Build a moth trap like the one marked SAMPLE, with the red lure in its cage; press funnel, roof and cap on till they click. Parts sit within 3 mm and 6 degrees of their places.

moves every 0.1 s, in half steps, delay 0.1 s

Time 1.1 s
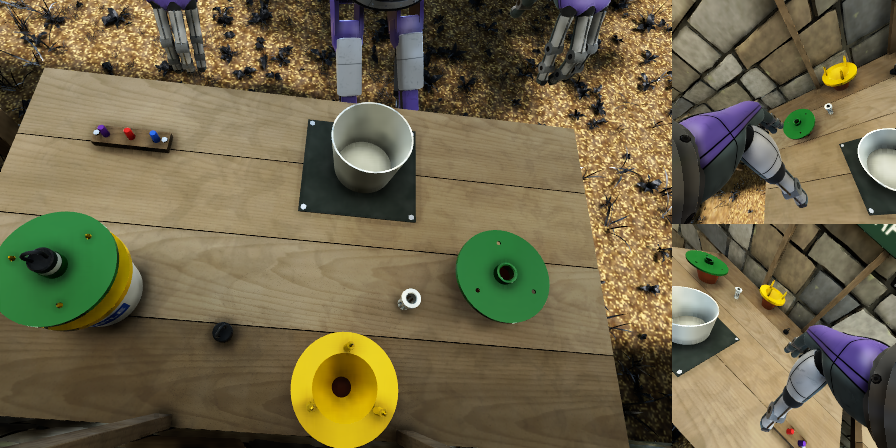C569 R456622374500600500518500402096t515488623i521606624m504606625r487607622e453565471 L575601358500600500482500598096t515512623i521394624m504394625r487393622e642569401

hold
B501498500
B502493500
B504486500
B506479500
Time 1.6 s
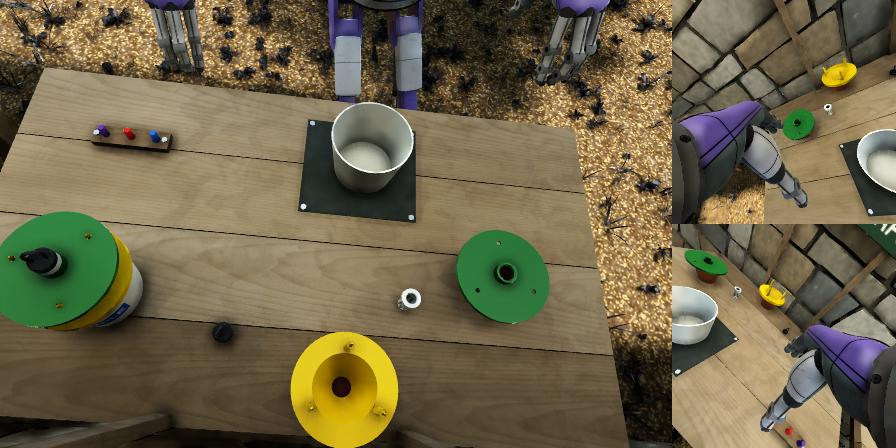C569 R454622373500600500518500402096t515488623i521606624m504606625r487607622e451565470 L573601357500600500482500598096t515512623i521394624m504394625r487393622e640569400

B508474500
B509470500
B509467500
B510466500
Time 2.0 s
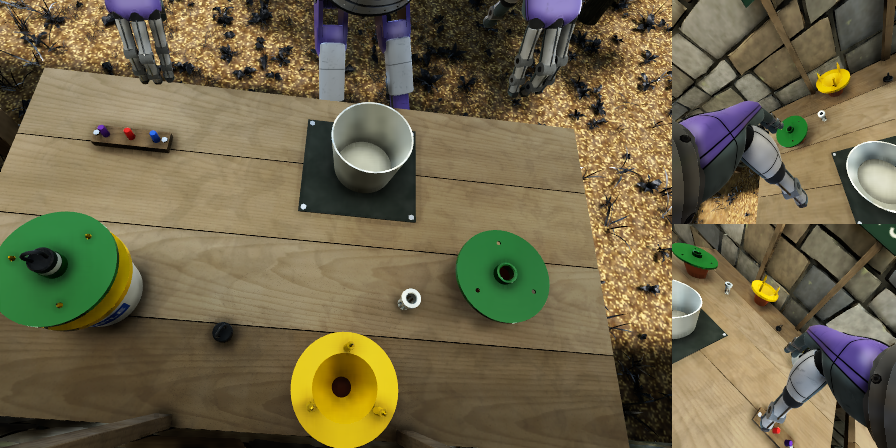C569 R444622368500600500518500402096t515488623i521606624m504606625r487607622e442565466 L563601352500600500482500598096t515512623i521394624m504394625r487393622e632569396

B510467500
B509469500
B507473501
B506479501
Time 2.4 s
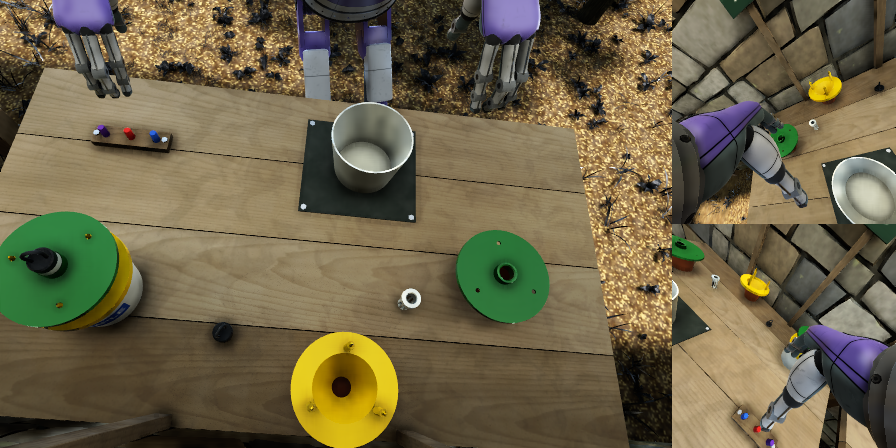C569 R430622361500600500518500402096t515488623i521606624m504606625r487607622e429565459 L549601345500600500482500598096t515512623i521394624m504394625r487393622e618569389

B505485500
B503491500
hold
hold
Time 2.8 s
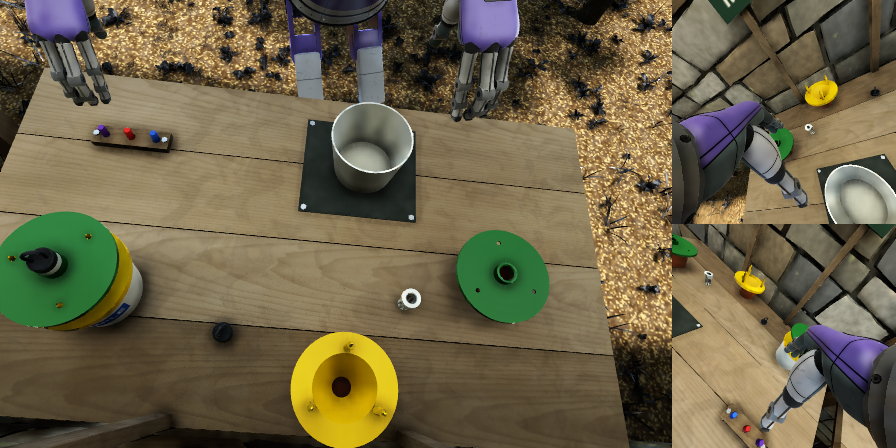C569 R425622358500600500518500402096t515488623i521606624m504606625r487607622e422565455 L544601342500600500482500598096t515512623i521394624m504394625r487393622e611569386

hold
hold
hold
hold
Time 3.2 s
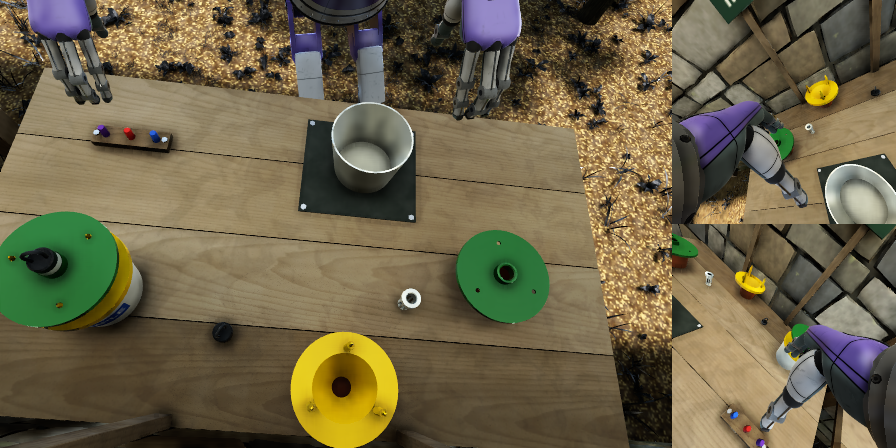C569 R425622359500600500518500402096t515488623i521606624m504606625r487607622e422565455 L545601342500600500482500598096t515512623i521394624m504394625r487393622e612569386

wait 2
R499502498
R498504494499500498500
R498506488498498494500e483520493
R498510482497496490500e473532488
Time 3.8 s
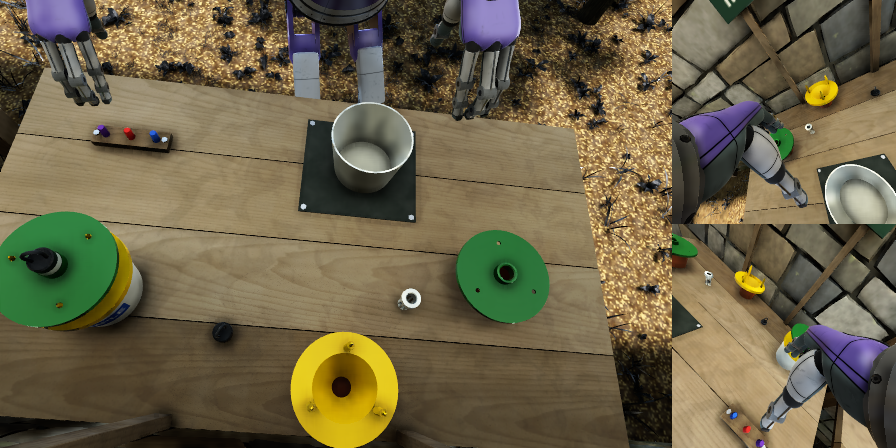C569 R425623358500600500518500402096t515488623i521606624m504606625r487607622e422565455 L545601342500600500482500598096t515512623i521394624m504394625r487393622e611569386

R498516473496496489500e467540481
R498522467496494487500e462546474
R503526457493492485500e459556465
R509528449495492483500e458564459
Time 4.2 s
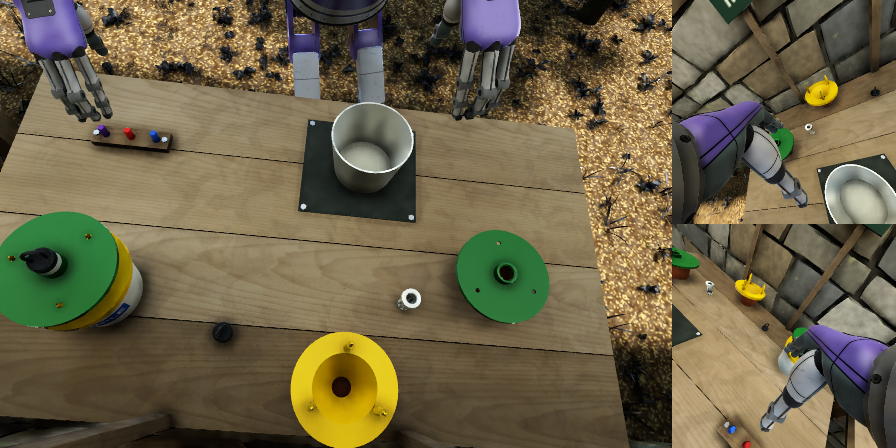C569 R425626353509600497521495402096t515488623i521606624m504606625r487607622e415574451 L544601342500600500482500598096t515512623i521394624m504394625r487393622e611569386

R515532443494490481500e459570444
R523536434494486481500e464570432
R535536426496484482500e470574417
R549536422497484484500e478574411
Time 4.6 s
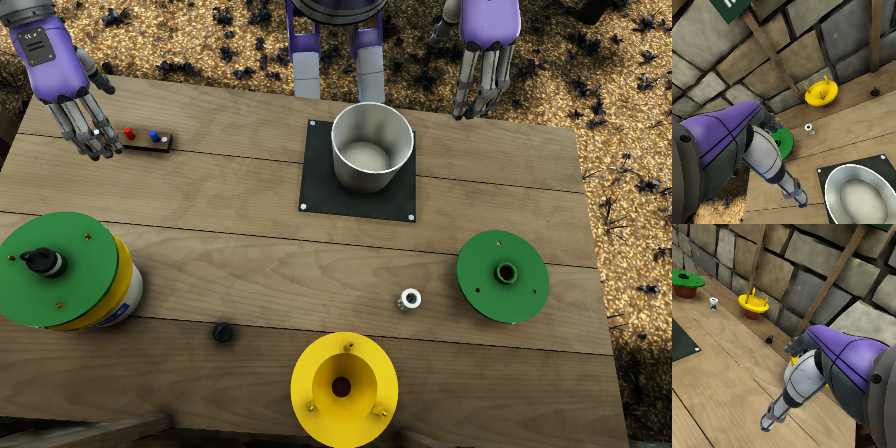C569 R428633340523597494528488405096t515488623i521606624m504606625r487607622e406588439 L544601342500600500482500598096t515512623i521394624m504394625r487393622e611569386

R561532420496482487500e489568405
R576528415496478489500e500558393
R585522416498478492500e510546392
R595518417496476495500
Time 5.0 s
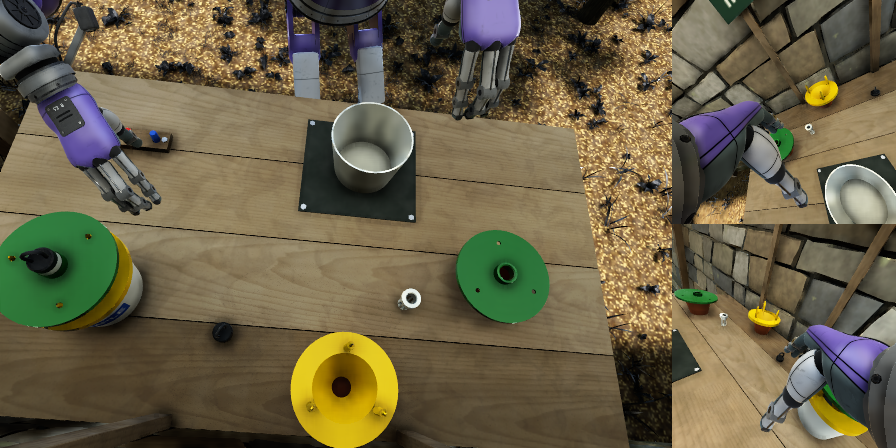C569 R444640320535594497542482411096t515488623i521606624m504606625r487607622e404606411 L544601342500600500482500598096t515512623i521394624m504394625r487393622e611569386

R601508422495476497500e532532391
R607502428496474501500e543518390
R608494438495476504500e549504398
R607490447494478506500e553496410
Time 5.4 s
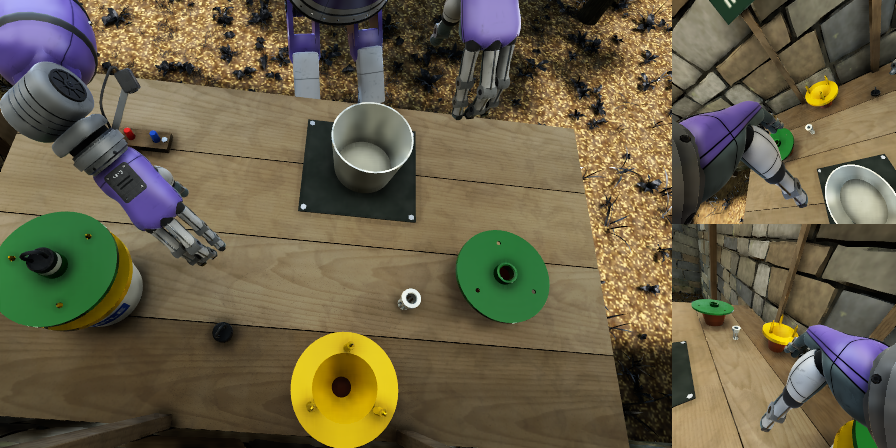C569 R463642305536593502556479420096t515488623i521606624m504606625r487607622e410610393 L544601342500600500482500598096t515512623i521394624m504394625r487393622e611569386

R603486455492478509500e556490419
R597482461492480509500e559486427
R586482468492484509500e555484441
R578480475492486509500e553480448
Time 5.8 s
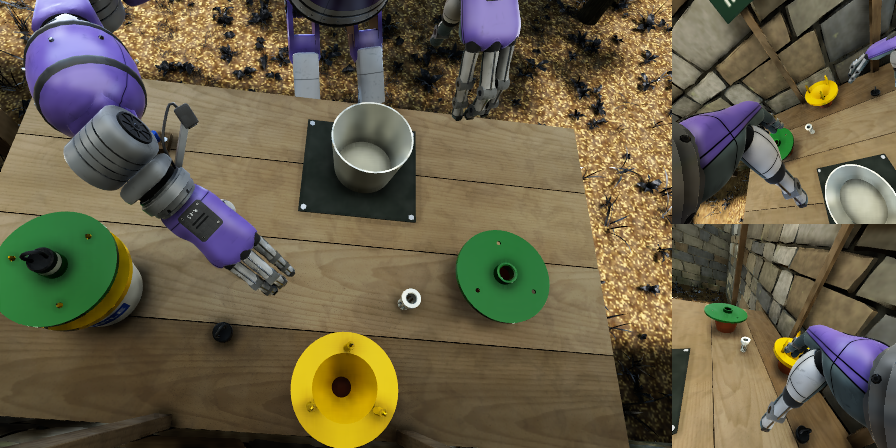C569 R485639294530595503570480431096t515488623i521606624m504606625r487607622e422608374 L545601342500600500482500598096t515512623i521394624m504394625r487393622e611570386

R562484484494488508500e541482464
R551484488494490508500
R537488490495494506500
R523492495497496503500
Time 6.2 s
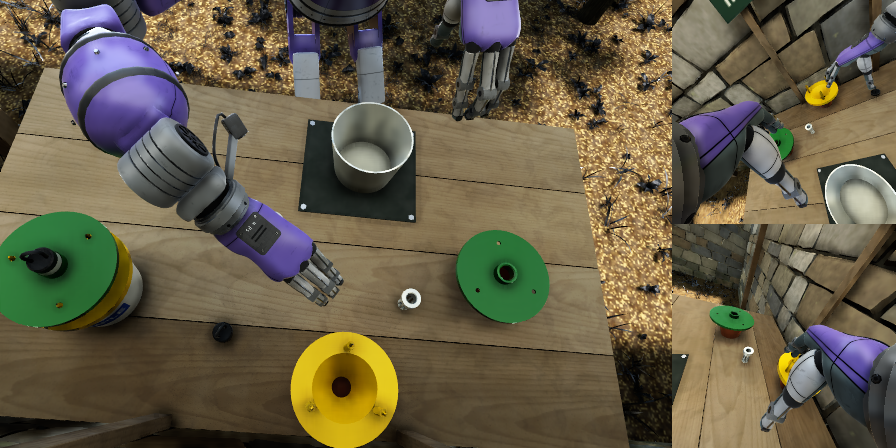C569 R500635290523597501578482440096t515488623i521606624m504606625r487607622e433604364 L545601342500600500482500598096t515512623i521394624m504394625r487393622e611570386

R510498499
hold
hold
R501502496
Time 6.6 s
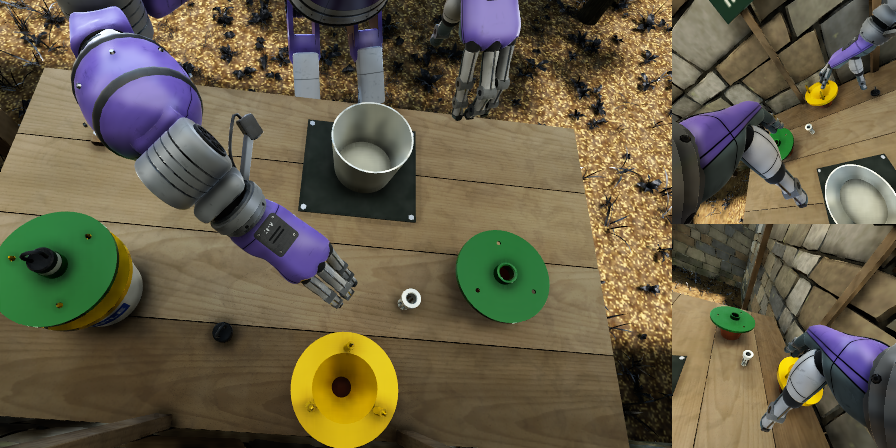C569 R502634289522598501579483441096t515488623i521606624m504606625r487607622e434604363 L544601342500600500482500598096t515512623i521394624m504394625r487393622e611570386

R507512468500510500500t500506501i500494501m500494500r500494500
R514522437500520500500t500511501i500489501m500488500r500488500
R519530416500524500500t500511501i500488501m500488500r500488500
R521536407500528500500t500512500i500488500m500488500r500488500
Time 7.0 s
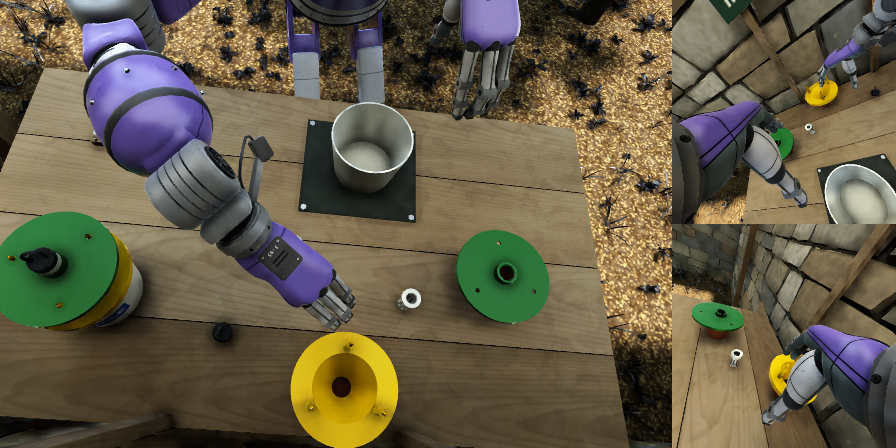C569 R504637280522597499573483434087t515496624i521597626m504598625r488598622e438604360 L544601342500600500482500598096t515512623i521394624m504394625r487393622e611570386

R519552416498526501500t500512500i500489500m500488500r500489500
R514568433498520501500t500515501i500493501m500496500r500494500
R508568458498514501500t500502500i500499500m500499500r500499500
R503556482t500501500i500500499m500499500r500498500
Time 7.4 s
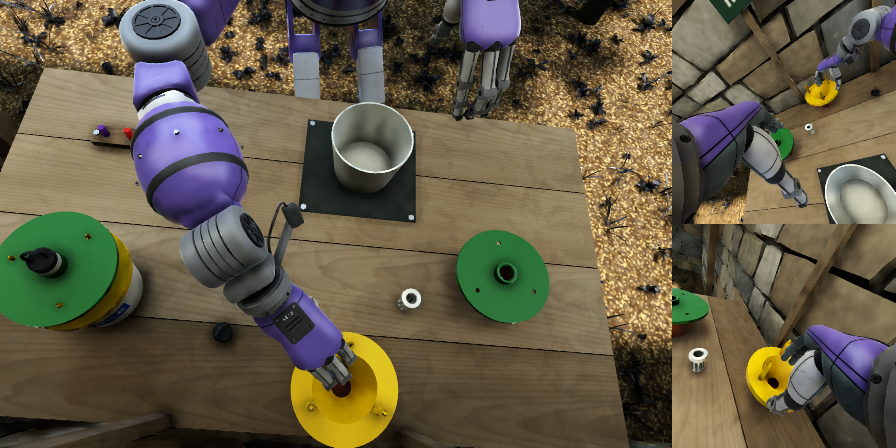C569 R508651263522598495560483422060t515511625i521586626m504588625r488587622e455610352 L545601342500600500482500598096t515512623i521394624m504394625r487393622e611570386

R501534496t501518497i500489499m500492499
Rt500500499i500499500m500498500r500498500
Rt500497500i500501500m500499500r500499500
Ri500505500
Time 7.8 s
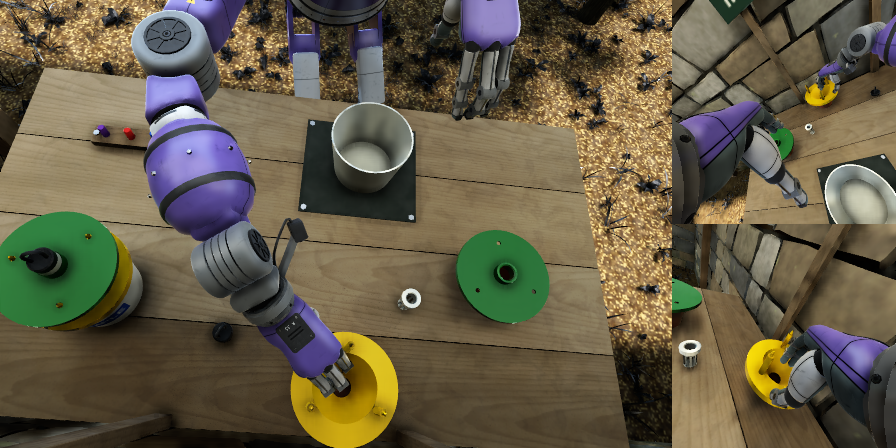C569 R508655262522598495560483422054t515514624i521583626m504584625r488585622e456612352 L544601342500600500482500598096t515512623i521394624m504394625r487393622e611570386

hold
R499502498t500503500i500497500m500497500r500497500
R499522498t500505500i500495500m500495500r500495500
R499542498t500505500i500495500m500495500r500495500
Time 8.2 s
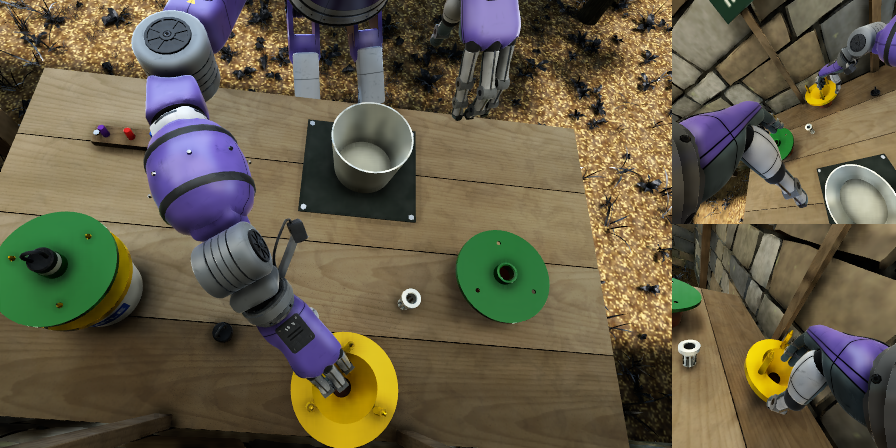C569 R508656262521598494560482422057t515511624i521583625m504583625r488584622e456612352 L544601342500600500482500598096t515512623i521394624m504394625r487393622e611570386

R499544498t500505500i500495500m500495500r500495500
R500534500t500504500i500495500m500495500r500495500
R500522500t500504500i500495500m500495500r500495500
R500514500t500504500i500495500m500495500r500495500
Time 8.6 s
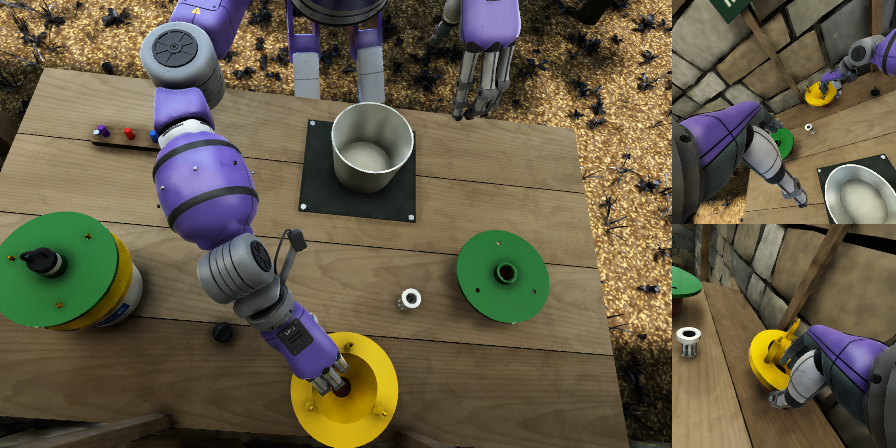C569 R508664262521598495560483422045t515517624i521577625m504577625r488577622e457616352 L544601342500600500482500598096t515512623i521394624m504394625r487393622e611570386

Rt500504500i500495500m500495500r500495500
Rt500504500i500495500m500495500r500495500
Rt500499500i500495500m500495500r500500499
Ri500495500m500495500r500501500
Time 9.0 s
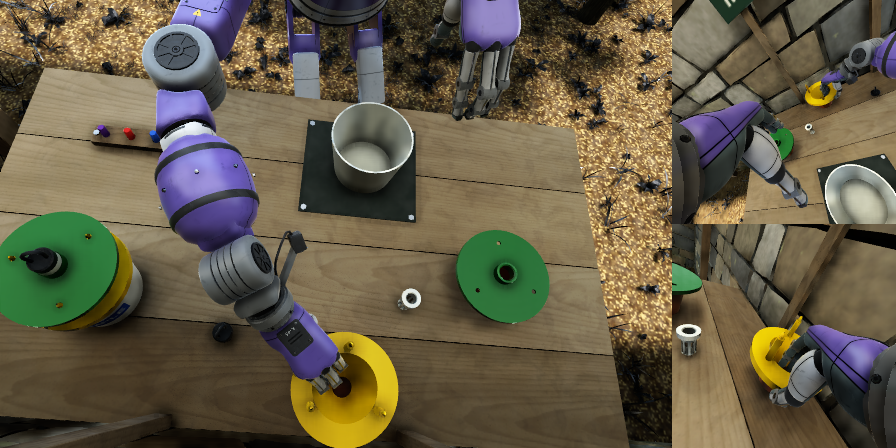C569 R508665262521598494560482422037t515519625i521571625m504571625r488574622e457617352 L545601342500600500482500598096t515512623i521394624m504394625r487393622e611570386

Ri500501500m500495500
Rt500506499i500498499m500500499
Rt501515498i500494499m500499499r500498500
R500498500t501522495i500489497m500496498r500497499
R500478500t501521495i500488497m500494498r500497499
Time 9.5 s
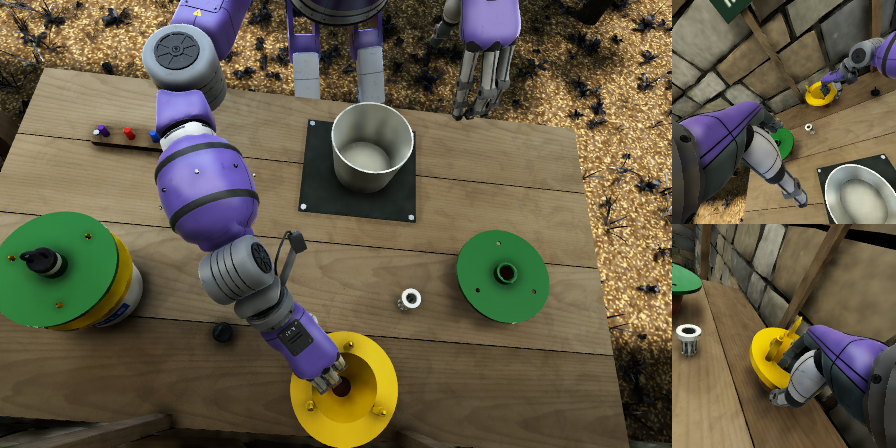C569 R508665262521598495560482422034t515520624i521570625m504569625r488574622e457617352 L544601342500600500482500598096t515512623i521394624m504394625r487393622e611570386

R500454500t501521495i499487497m500493498r500497499
R499428504500498500500
R500414515500494500500
R501414537500486500500
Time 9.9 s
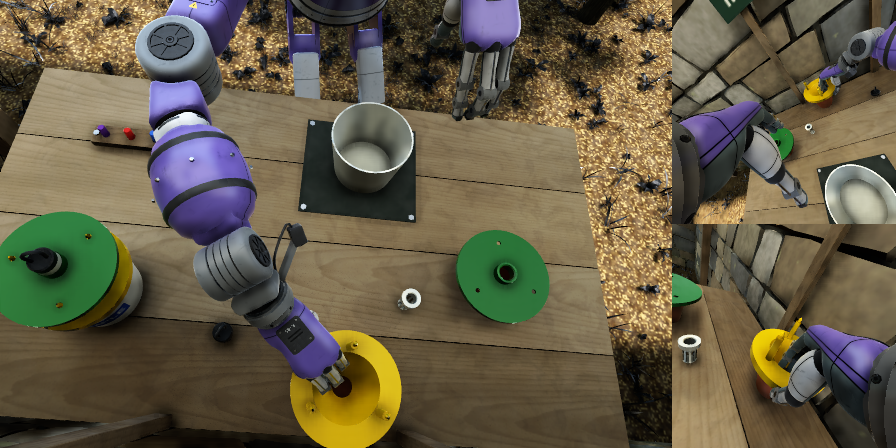C569 R508654263521598495560483422033t516521624i520570626m504569625r488573621e455610352 L545601342500600500482500598096t515512623i521394624m504394625r487393622e611570386

R502424560500478500500
R504450578500470500500
R506474591502464499500e444490528
R507490594502462499500
